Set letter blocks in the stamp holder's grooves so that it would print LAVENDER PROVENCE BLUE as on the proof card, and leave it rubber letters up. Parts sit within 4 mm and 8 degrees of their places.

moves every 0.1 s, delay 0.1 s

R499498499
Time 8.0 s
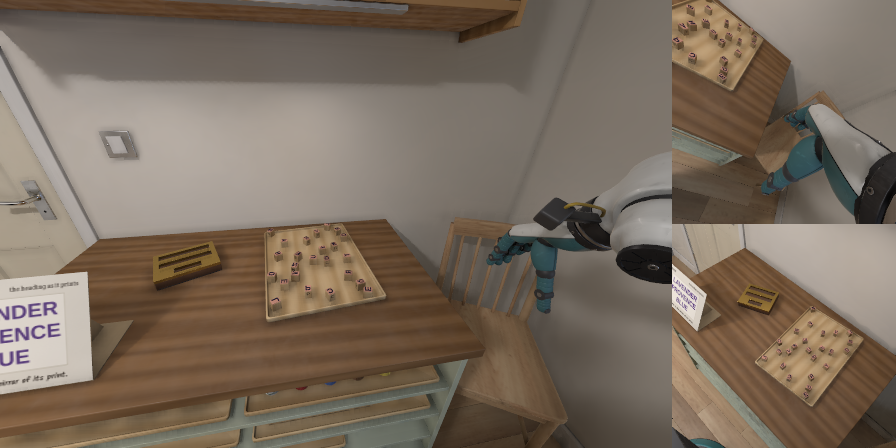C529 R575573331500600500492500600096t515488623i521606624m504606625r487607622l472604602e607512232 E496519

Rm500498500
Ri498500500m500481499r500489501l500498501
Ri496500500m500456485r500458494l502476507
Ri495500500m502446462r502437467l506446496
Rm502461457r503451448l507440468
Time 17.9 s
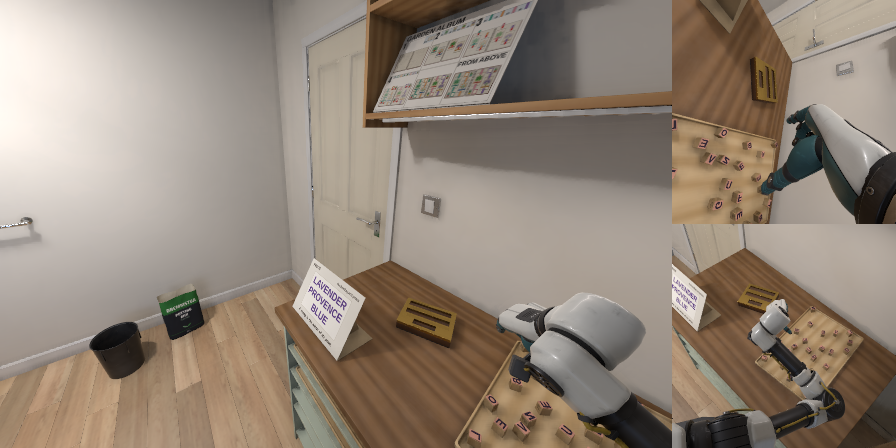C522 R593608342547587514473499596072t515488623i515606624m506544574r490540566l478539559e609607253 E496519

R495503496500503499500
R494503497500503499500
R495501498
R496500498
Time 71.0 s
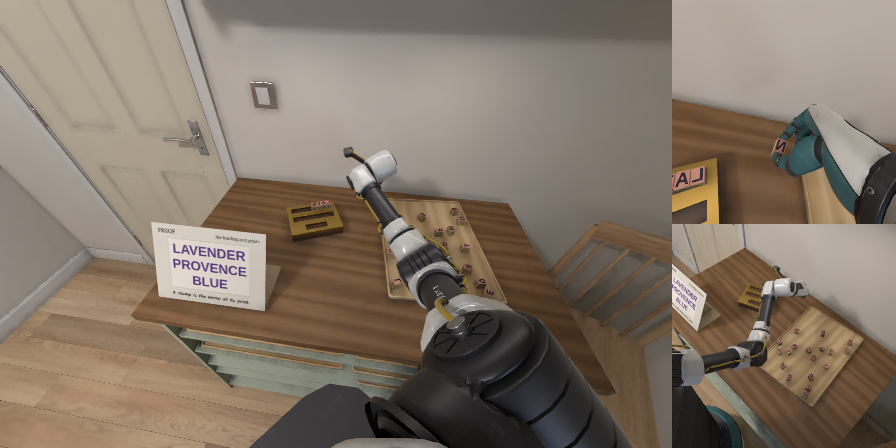C545 R519631430471594520536491593009t515529624i516563625m507545563r490542556l478542551e544606321 E460542

R441498483506477499500
R441500483505477500500
R442503484505477500500
R444503485505479500500
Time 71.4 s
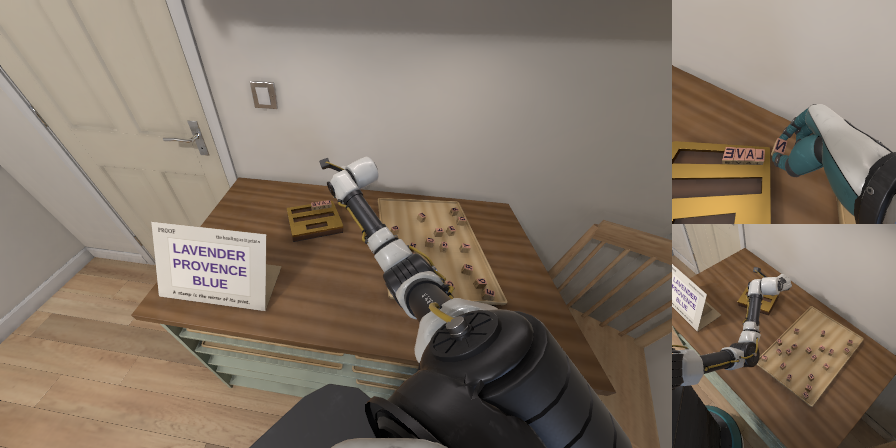C545 R496631424468593517506484599009t515529624i516563625m507545563r490542556l478542551e538611318 E460542

R451503487505481501500
R458502488504484501500
R471502491503488501500
R480500493502492500500
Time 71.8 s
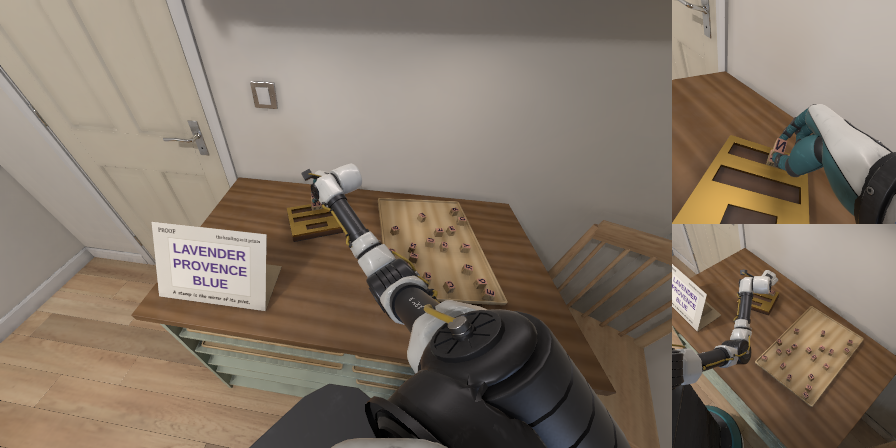C545 R478633420464592514482478596009t515529624i516563625m507545563r490542556l478542551e529613316 E460542

R490499496t503518495r500501499l500500499
hold
R500499499500500501500
hold
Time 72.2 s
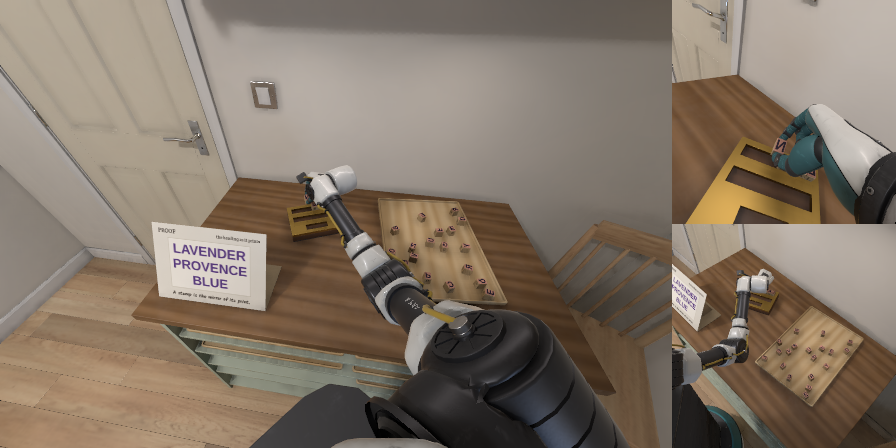C545 R474634419463592513477477595009t515529624i516563625m507545563r490543556l478542551e526613316 E460542

hold
R500498498
R500503499499499499500
R501511501497498498500
R502517502497498498500
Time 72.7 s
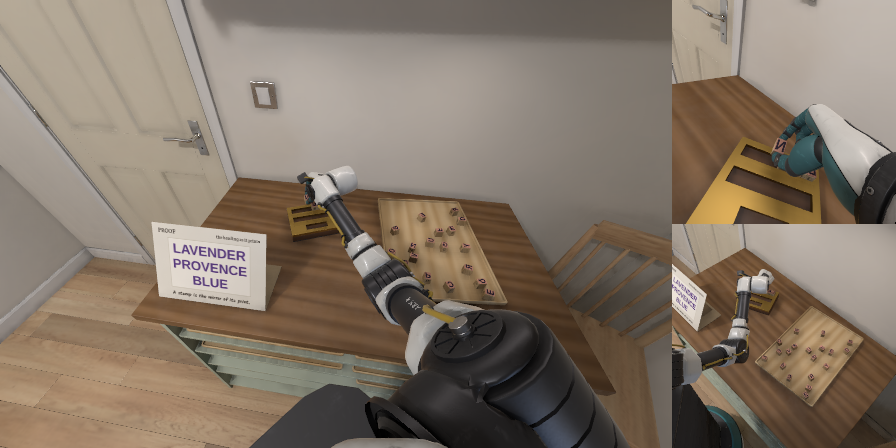C545 R474634419462592513477477595009t516529624i516563625m507545563r490543555l478542551e526613316 E460542

R502516501498499499500
R501511499
R500506498
R500504497
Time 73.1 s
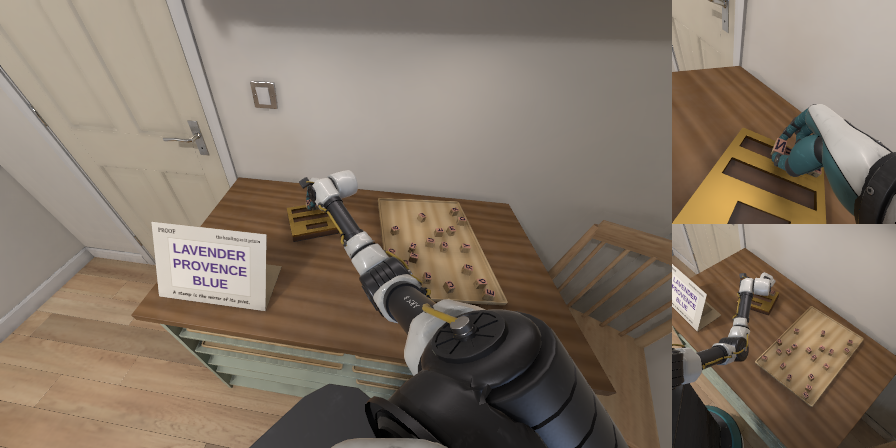C545 R475641420464593509475481595009t516529624i516563625m507545563r490543555l478542551e525613317 E460542

R501502497499500500500
R501501498496500499500
R500501501491500497500
R500502503488500496500
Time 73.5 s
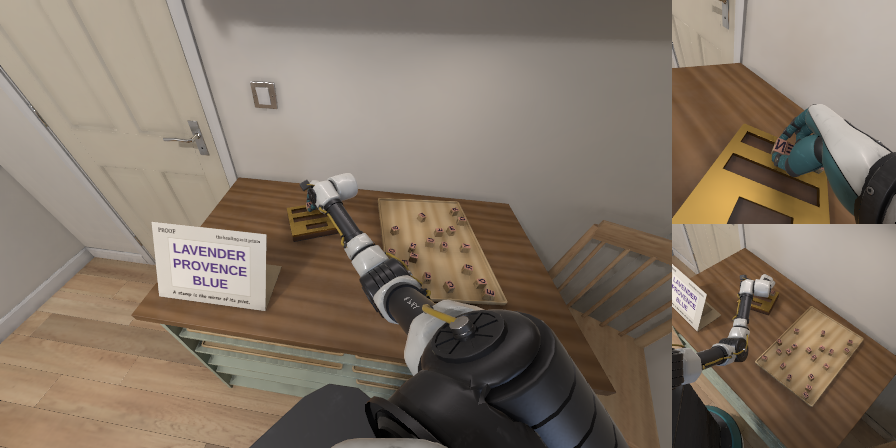C545 R475643419464593507475483595009t516529624i516563625m507545563r490543555l478542551e525613317 E460542

R500503503488500496500
R500501502491500497500
hold
hold
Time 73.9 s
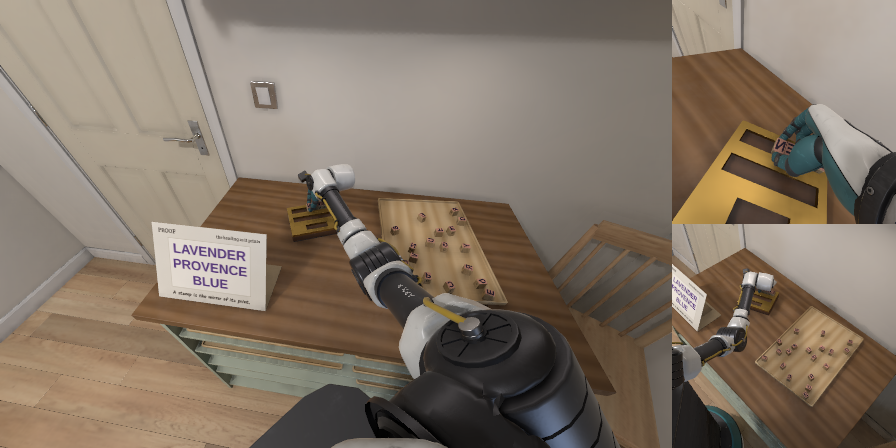C545 R475644420468595493474498597009t516529624i516563625m507545563r490543555l478542551e519605322 E460542

R501499499500500500500
hold
hold
Rt501514496i502487496
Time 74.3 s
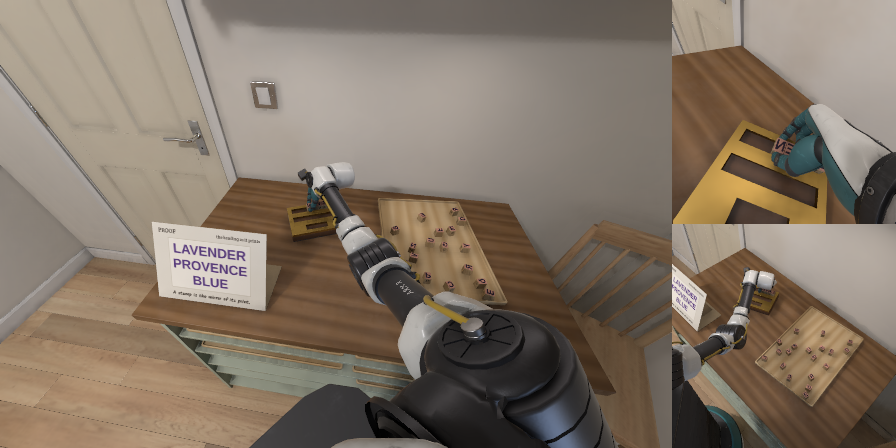C545 R475644420468595492474500597009t516529624i516563625m507545563r490543555l478542551e518604323 E460542

Rt500505499i500496499
Rt500499500i500501500
Rt500497500i500503500
Rt500495500i500504500
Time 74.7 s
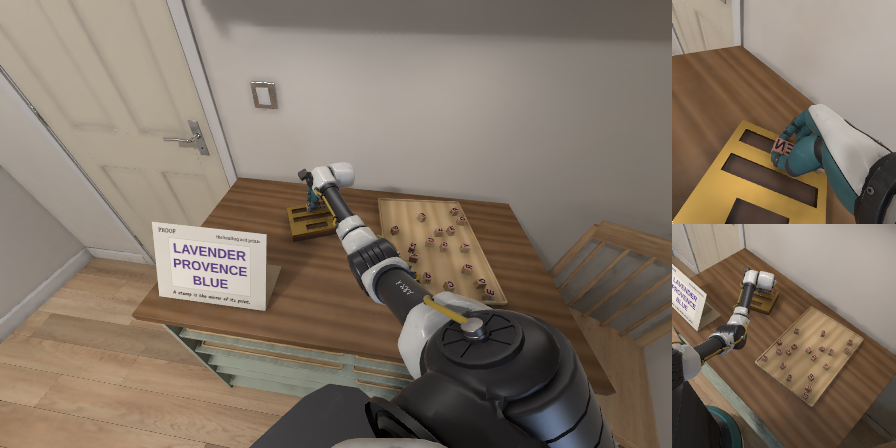C545 R476644421469595492474500597012t517528625i516564626m507545563r490543555l478542551e518604323 E460542

hold
hold
Rt499497500
R499497498
R499492498
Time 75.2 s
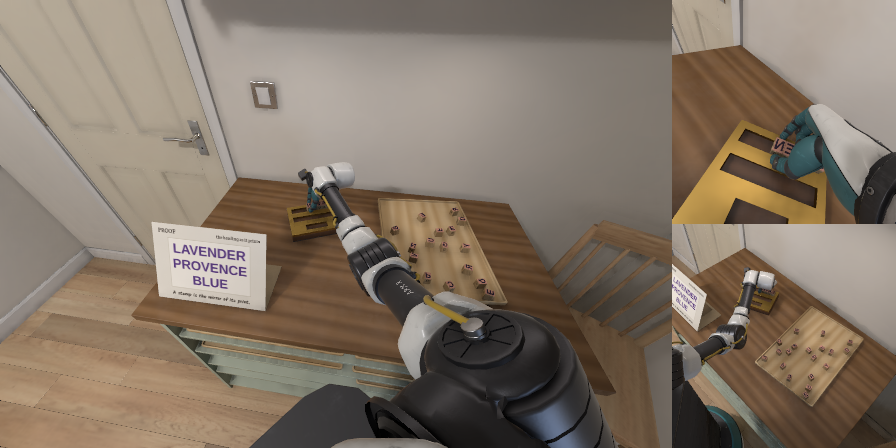C545 R476644421469595492474500597017t517525624i516568626m507545563r490543555l478542551e518604323 E460542

R500485498t499498500
R502476498500501500500t499500500m500499503r500498502l500499502
R506472497500503500500i499502500m500499507r500499503l500499503
R516475496500507500500m500498507r500498507l501498506
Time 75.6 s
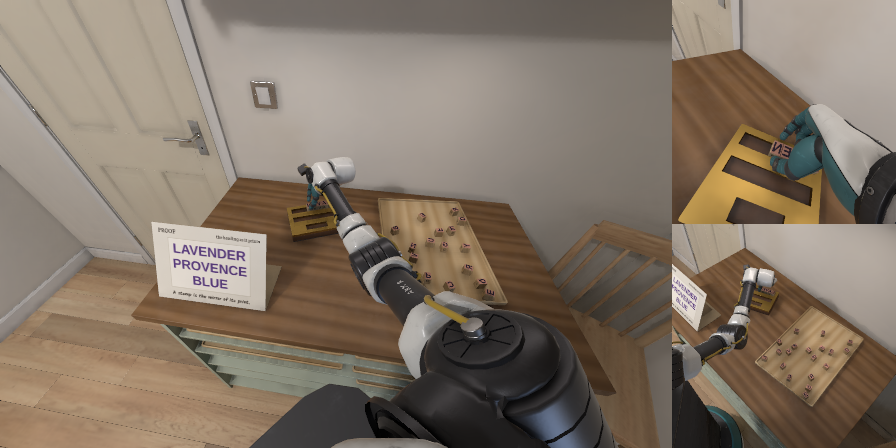C545 R476639420469595492475500597018t516523624i516568626m507544565r490542557l478541552e519604323 E460542

R528481495500511500500m500500506l501500504
R542489494500517499500m500500502l500500502
R551494493500521499500m500500502r500500502l500500502
R558497492500524499500m499500502r500500502
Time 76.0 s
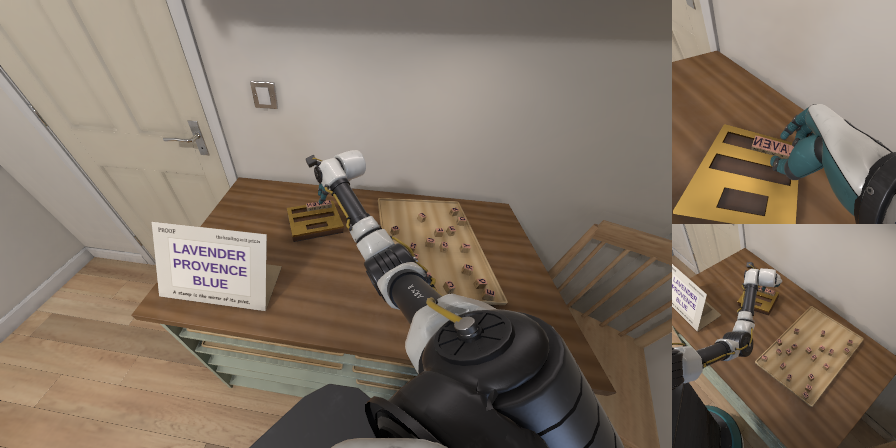C545 R488633419468595498492500600018t515523624i515570626m507543571r490540563l478540556e527607322 E460542

R561497492500525499500r500500502
R561498492500526499500m500501502r500500502l500500501
R562499492500526499500l500500501
R561500491500526499500
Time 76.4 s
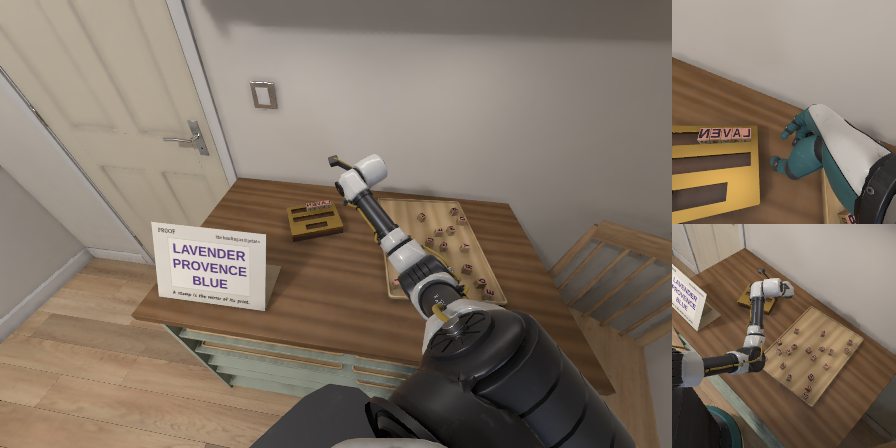C545 R511633417470595508525500597019t515523624i515570626m506543574r490540565l478540558e545610317 E460542

R562499492500526499500
R561500492499526500500l501499501
R562500492499526500500
R561501492499526499500
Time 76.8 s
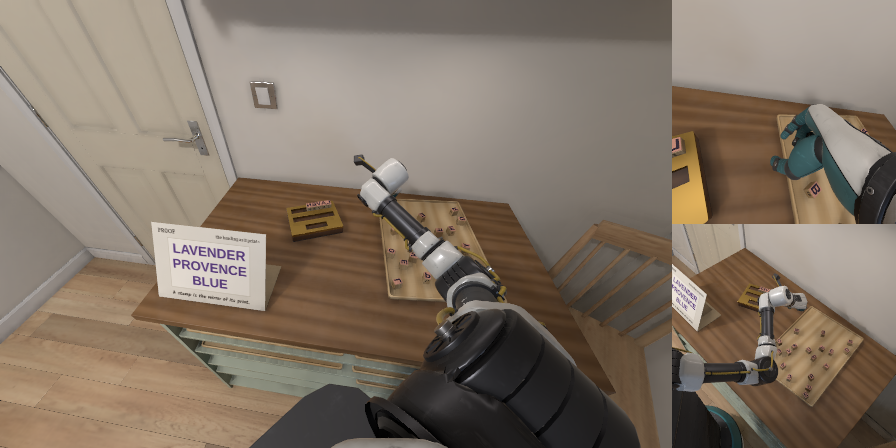C545 R535634415475595517557500582019t515523624i515570626m507544574r490540566l479539559e563606313 E460542

R561502492499526499500
R561502492499526499500
R562503492499526499500
R561503493499526499500
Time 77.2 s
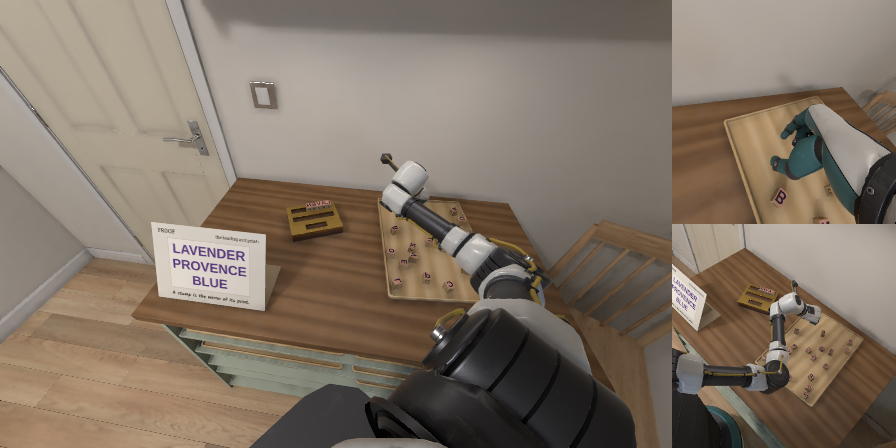C545 R558635412483596523581500559019t515523624i515570626m507544574r490540566l479539560e576596311 E460542

R560504493499526500500
R560504492499526500500
R561505492499526499500
R560505493499525499500
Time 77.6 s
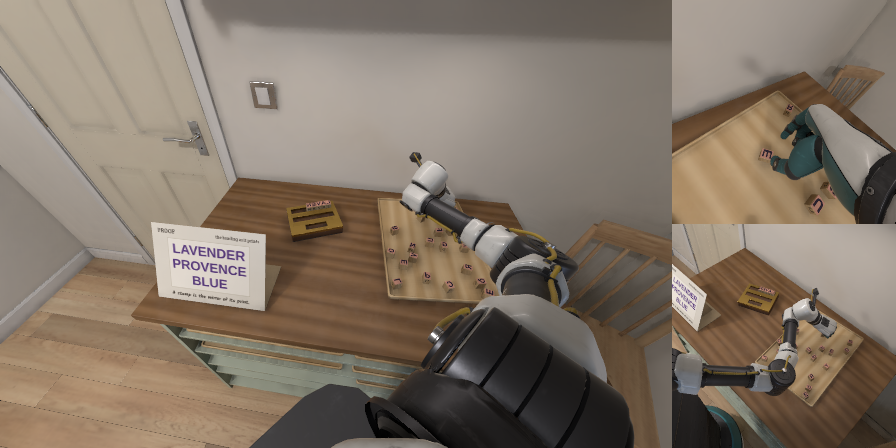C545 R582637410492596526596500528019t515523624i515570626m507544574r490540566l479539560e582588311 E460542

R557505493499525499500
R550504493499522500500
R542503493499518499500
R530503494500513499500
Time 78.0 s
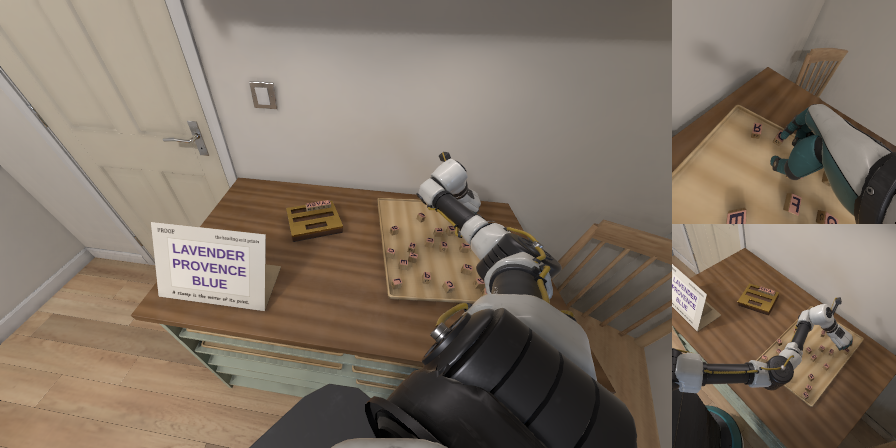C545 R604640408500597526600501497019t515523624i515570626m507544574r490540566l479539560e578590313 E460542

R519501496500509499500
R508500497
hold
R499498497
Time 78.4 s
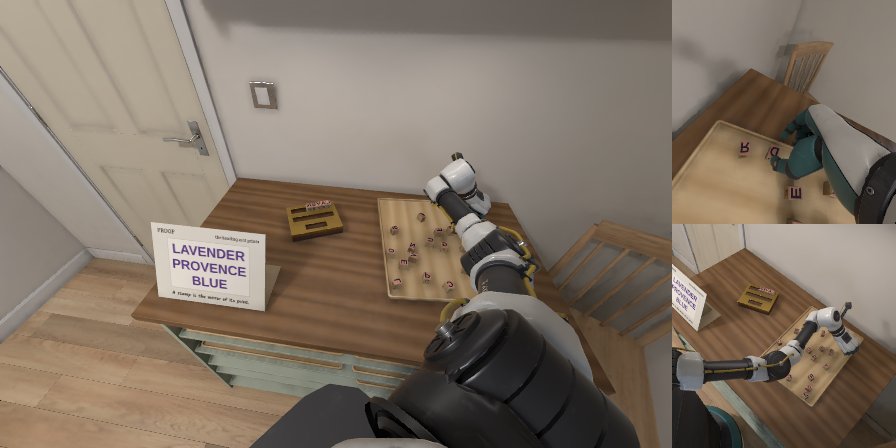C545 R611641408503597526599500486019t515523624i515570626m507544574r490540566l479539560e572592317 E460542

hold
hold
R498502496
R498507495
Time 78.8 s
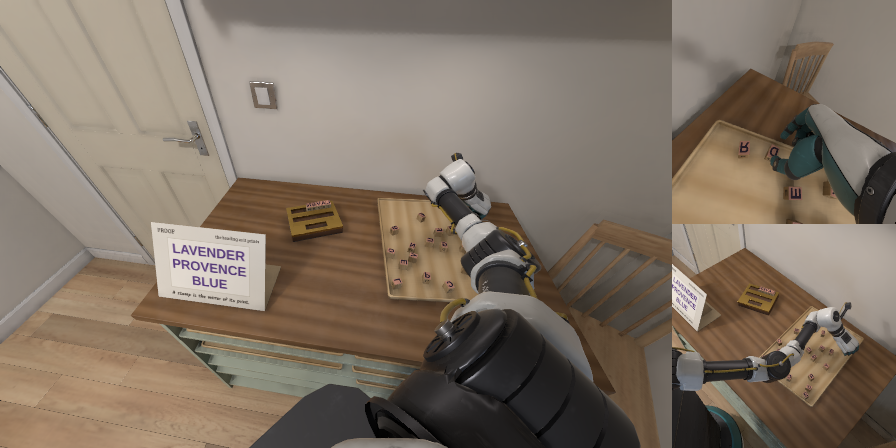C545 R611641408504597526599500486019t515523624i515570626m507544574r490540566l479539560e572592317 E460542

R498511496
R499511499
R499510501
R499509501t500505500i500494500
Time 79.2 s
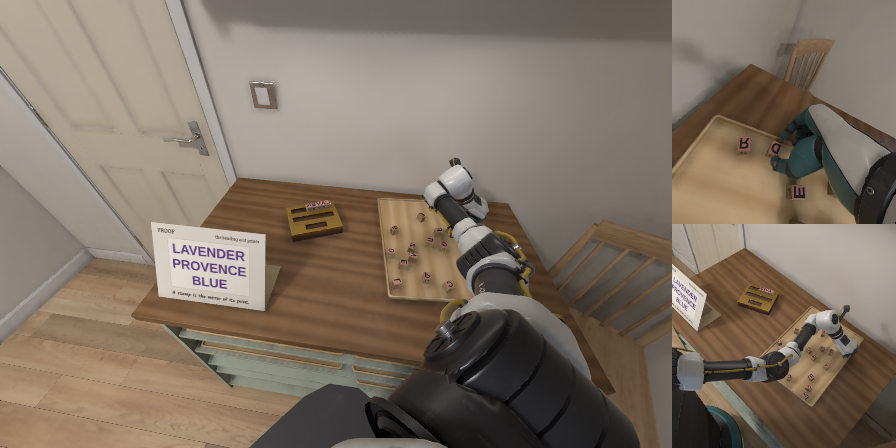C545 R611645408504597526599500486019t515523624i515570626m507544574r490540566l479539560e571594317 E460542

R499506500
R499503499t499505500i500494500
Rt499504500i500495500
Rt500501500i500497499
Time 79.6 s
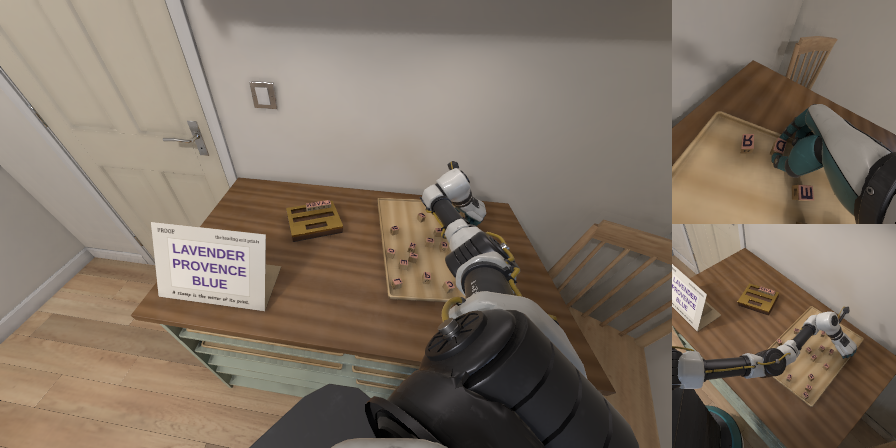C545 R611649408504597526599500486011t515528624i515565626m507544574r490540566l479539560e566595319 E460542

R499498497t501507498i501491497m500500499r500500499l500500499
Rt502513496i503486495m500500497r500500497l500500497
Rt502518494i503483494l501500497
Rm500500497r500500497
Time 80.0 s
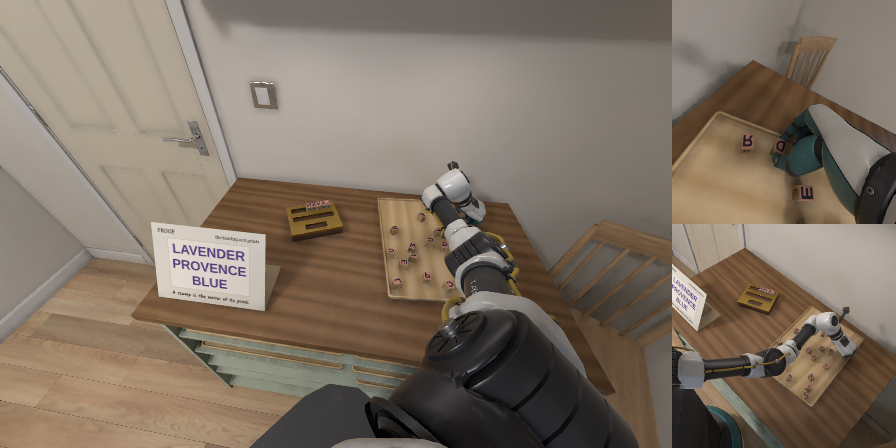C545 R611649408504597526599500486010t515529624i516562625m507544572r490540564l479539558e566595319 E460542

Rm500500497r500500497l501501497
Rm500500497
Rm500500497r500500497l500500498
Rm500500497r500500497l500500498
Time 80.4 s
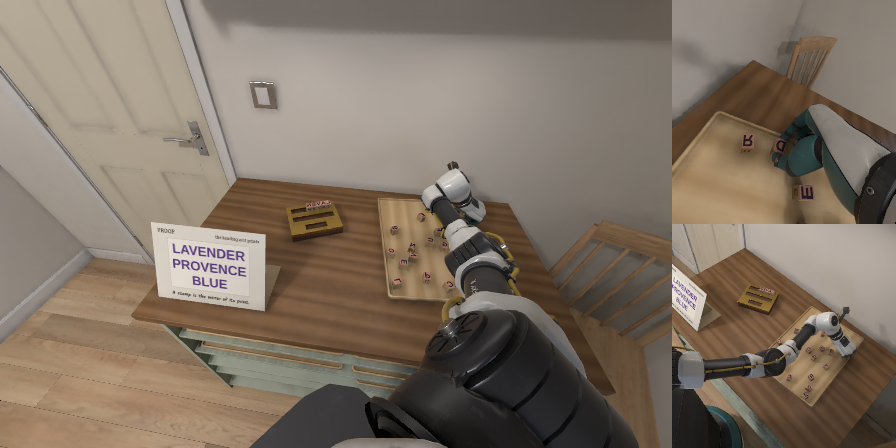C545 R611649408504597526599500486009t516529624i516562625m507544568r490540560l479540554e566595319 E460542

hold
Rm500500497r500501498l500501498
hold
Rm500500497l500501499
Rm500501498r499501499l500501499
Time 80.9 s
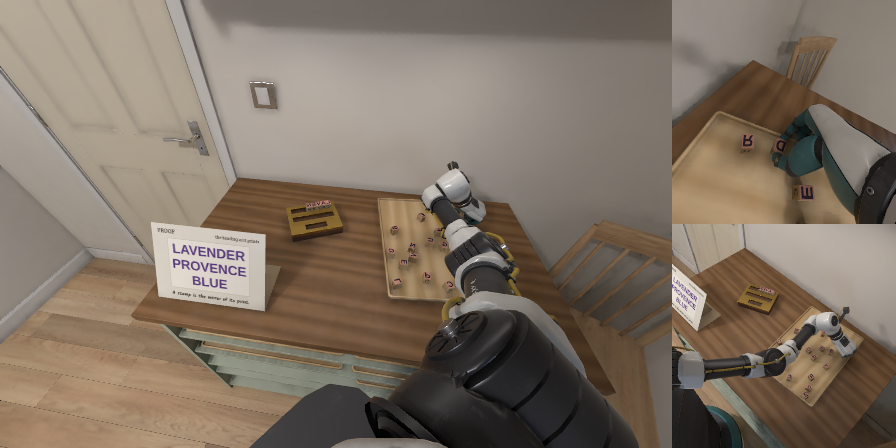C545 R611649408504597526599500486009t516529624i516562625m507544565r491541557l479540552e566595319 E460542

R498493497
R498485497
R498474497r500502499l500501500
R496466498500499500500
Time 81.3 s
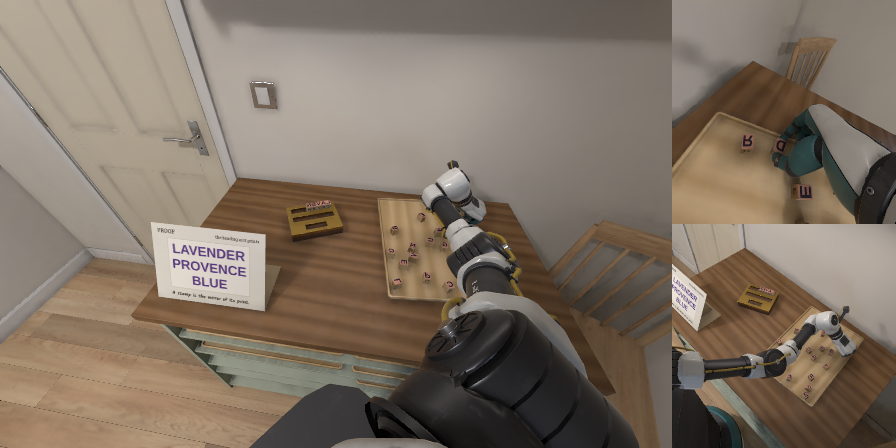C545 R611647408504597526599500486010t516529624i516562625m507545563r490541557l478541551e568595318 E460542

R488466499500496500500
R477473500500491500500
R463483500499485500500
R451491502499481499500
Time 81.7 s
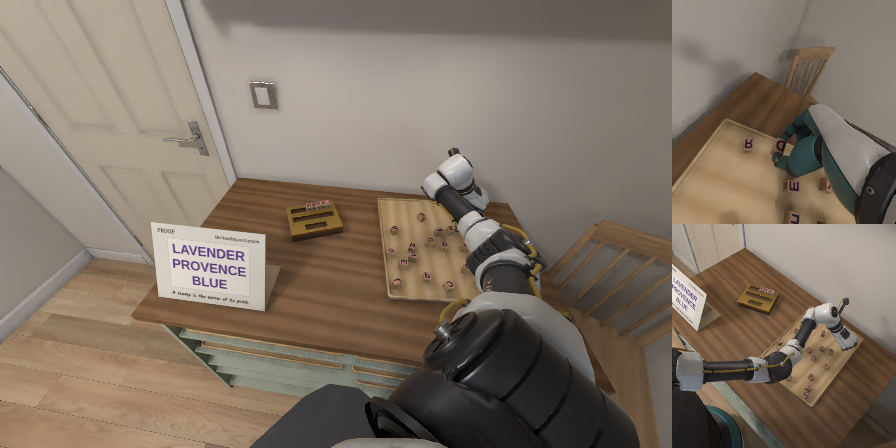C545 R607636409503596526600499491010t516529624i516562625m507545563r490543556l478542551e575590316 E460542

R443497503499478499500
R438500504500475499500
R435500504501474499500
R435499504501474499500
